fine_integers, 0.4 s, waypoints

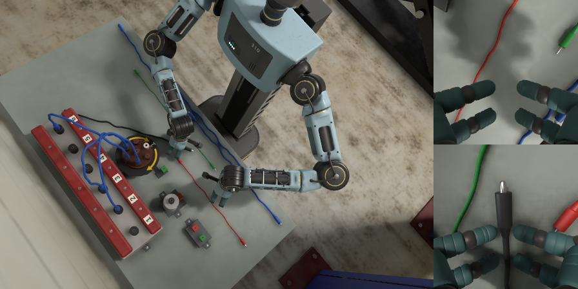R 402 50 -7, 0 0 -100, 88 47 0, 15, tips 19 -16 109, 19 15 109, -19 15 108, -19 -15 108. L 399 301 63, 0 0 -100, -88 -47 0, 20, tips 19 19 110, 19 -18 109, -19 -18 109, -19 18 109. Base. Camera 721 334 1263, -33 -14 -93, -76 63 17
40173,4953,-697,16095,26939,-31,1524,1854,-1615,10854,1857,1530,10851,-1857,1524,10833,-1857,-1511,10839,39875,30052,6344,-26963,16113,-36,2046,1859,1857,10952,1857,-1809,10908,-1857,-1826,10917,-1857,1820,10909,0,0,0

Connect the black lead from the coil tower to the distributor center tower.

40101,4751,-142,16092,26937,-33,2101,1854,-1845,10925,1857,1883,10923,-1857,1869,10874,-1857,-1735,10845,39869,29746,6464,-26961,16111,-34,2061,1859,1907,10919,1857,-1803,10897,-1857,-1805,10908,-1857,1831,10876,2,-12,2
